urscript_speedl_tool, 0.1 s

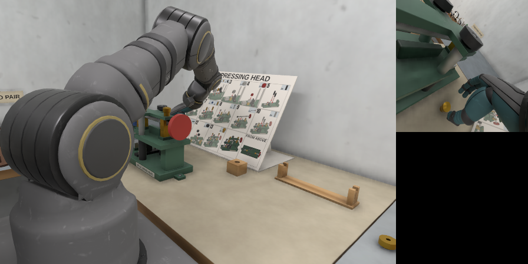R -63 230 830, 0 100 0, -82 0 57, 42, tips 13 12 104, 18 67 106, 3 67 105. Base. Camera 1117, 1 25 97, 100 -3 0

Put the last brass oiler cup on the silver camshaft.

speedl(in_tool([0.000, 0.000, 0.050, 0.00, 0.00, 0.00]), a=5)
rq_move(120)
set_thumb([0.000, 0.000, 0.000])
set_index([0.000, 0.000, 0.000])
set_middle([0.000, 0.000, 0.000])
set_base([0.000, 0.000, 0.00])
